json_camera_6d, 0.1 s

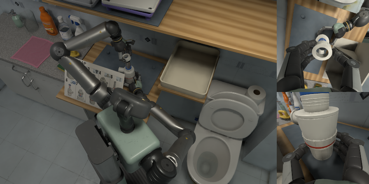R -53 -104 1623, -31 -64 70, 94 -31 13, 61, tips 0 -44 145, 23 37 146, 0 34 146, -23 34 146. L -79 -218 1458, 27 57 78, -23 82 -53, 48, tips 0 32 144, 23 -26 146, 0 -34 147, -23 -26 146. Base. Camera 1339, -4 -55 -83
{"right": {"position": [-0.053, -0.104, 1.623], "rotation": [-0.130, -0.702, -0.700, 0.942, -0.308, 0.134], "gripper": 0.061, "thumb": [0.000, -0.044, 0.145], "index": [0.023, 0.037, 0.146], "middle": [0.000, 0.034, 0.146], "ring": [-0.023, 0.034, 0.146]}, "left": {"position": [-0.079, -0.218, 1.458], "rotation": [0.936, 0.036, -0.349, -0.227, 0.820, -0.525], "gripper": 0.048, "thumb": [0.000, 0.032, 0.144], "index": [0.023, -0.026, 0.146], "middle": [0.000, -0.034, 0.147], "ring": [-0.023, -0.026, 0.146]}, "base": [0.000, 0.000, 0.000]}

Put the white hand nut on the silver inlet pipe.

{"right": {"position": [-0.053, -0.104, 1.623], "rotation": [-0.130, -0.701, -0.701, 0.942, -0.308, 0.133], "gripper": 0.045, "thumb": [0.000, -0.015, 0.139], "index": [0.023, 0.019, 0.143], "middle": [0.000, 0.020, 0.144], "ring": [-0.023, 0.020, 0.143]}, "left": {"position": [-0.078, -0.217, 1.461], "rotation": [0.935, 0.035, -0.352, -0.227, 0.824, -0.520], "gripper": 0.033, "thumb": [0.000, 0.021, 0.142], "index": [0.023, -0.024, 0.145], "middle": [0.000, -0.022, 0.145], "ring": [-0.023, -0.025, 0.146]}, "base": [0.000, 0.000, 0.000]}
